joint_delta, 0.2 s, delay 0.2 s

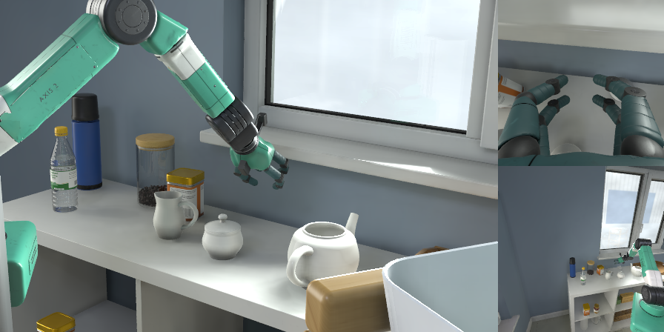R joints 68 43 97 98 23 -30, 407 -586 150, 60 -44 -67, -59 -81 0, 37, tips 19 -27 146, 18 26 146, -18 26 146, -18 -27 146. Torso joints 777. Camera -1106 -274 607, 95 -17 -27, -17 -99 2

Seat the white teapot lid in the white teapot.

R591604396511580432501t500500500i500500500m500500500r500500500
